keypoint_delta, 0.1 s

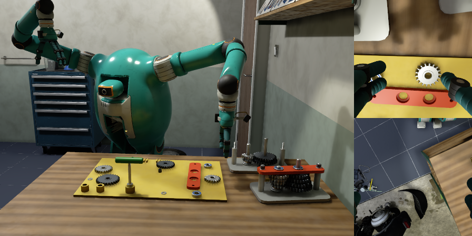R -562 106 1424, 0 100 0, 90 0 -44, 126, tips 0 -75 146, 12 74 147, -12 74 147. L 178 388 1089, 1 100 2, -9 2 -100, 67, tips 0 43 146, 12 -41 147, -12 -41 147. Base. Camera 507, 0 24 97, 100 -1 0

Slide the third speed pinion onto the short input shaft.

R500500500 L468532479497500495501500504i500499500m500500500 B500500500
